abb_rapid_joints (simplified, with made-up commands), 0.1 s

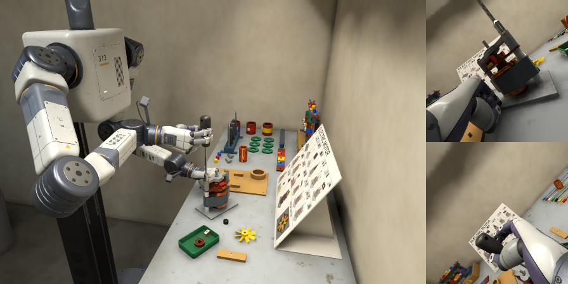R joints 47 41 -96 136 141 81 -2, 438 -20 316, 59 80 -11, 80 -60 -7, 26, tips 16 23 125, 24 64 126, 6 64 126, -10 43 56, -22 41 51. L joints -21 -4 -10 95 -12 1 4, 463 91 16, 63 -11 -77, -76 13 -64, 0, tips 21 -44 80, 17 -51 125, 6 -44 74, -10 -41 66, -22 -39 60. Torso joints 904. Base. Camera 668 -846 644, -22 89 -39, 97 24 -1
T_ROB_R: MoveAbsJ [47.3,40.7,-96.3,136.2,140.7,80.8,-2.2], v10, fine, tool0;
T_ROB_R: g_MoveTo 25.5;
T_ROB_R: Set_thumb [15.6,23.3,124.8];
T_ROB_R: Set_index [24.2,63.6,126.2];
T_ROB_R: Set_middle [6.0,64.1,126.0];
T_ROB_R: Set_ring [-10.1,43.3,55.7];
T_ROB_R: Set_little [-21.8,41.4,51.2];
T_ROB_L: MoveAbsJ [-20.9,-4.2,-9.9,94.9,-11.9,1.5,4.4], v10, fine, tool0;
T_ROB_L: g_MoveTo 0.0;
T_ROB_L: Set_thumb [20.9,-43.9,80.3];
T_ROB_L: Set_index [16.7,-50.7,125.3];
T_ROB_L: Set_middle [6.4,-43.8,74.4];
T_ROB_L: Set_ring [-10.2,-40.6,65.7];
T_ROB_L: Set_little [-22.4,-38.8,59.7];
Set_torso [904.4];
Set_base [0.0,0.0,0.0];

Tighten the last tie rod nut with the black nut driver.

T_ROB_R: MoveAbsJ [49.0,42.8,-95.5,136.8,143.0,76.5,-1.6], v100, fine, tool0;
T_ROB_R: g_MoveTo 10.6;
T_ROB_R: Set_thumb [19.1,53.8,114.8];
T_ROB_R: Set_index [21.6,50.1,121.7];
T_ROB_R: Set_middle [5.2,46.6,117.9];
T_ROB_R: Set_ring [-10.2,43.6,55.5];
T_ROB_R: Set_little [-21.4,41.4,51.2];
T_ROB_L: MoveAbsJ [-19.9,-4.3,-9.5,92.4,-12.0,1.3,4.4], v150, fine, tool0;
T_ROB_L: Set_thumb [21.0,-44.0,80.1];
T_ROB_L: Set_index [15.7,-49.6,124.3];
T_ROB_L: Set_middle [6.5,-43.8,74.3];
T_ROB_L: Set_ring [-10.2,-40.6,65.6];
T_ROB_L: Set_little [-22.4,-38.5,59.2];
